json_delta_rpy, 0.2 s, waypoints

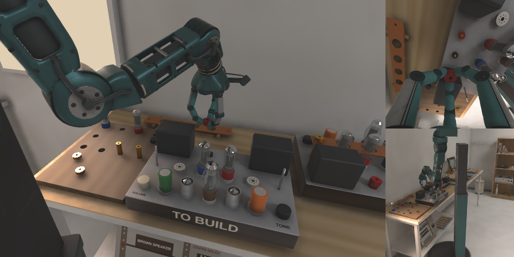R 299 -371 174, 0 1 -100, -76 65 0, 17, tips 0 -15 152, 15 9 151, -15 9 152. Base. Camera -251 -203 497, 83 -19 -52, -21 -98 2

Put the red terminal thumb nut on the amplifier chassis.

{"arm": {"position": {"x": -41.4, "y": -57.1, "z": -43.8}, "rotation": {"roll": -0.6, "pitch": 0.0, "yaw": -7.9}, "grip": 0.02, "thumb": {"thumb_x": 0.0, "thumb_y": 15.0, "thumb_z": -8.0}, "index": {"index_x": -20.0, "index_y": -11.0, "index_z": -12.0}, "middle": {"middle_x": 20.3, "middle_y": -11.6, "middle_z": -12.9}}}
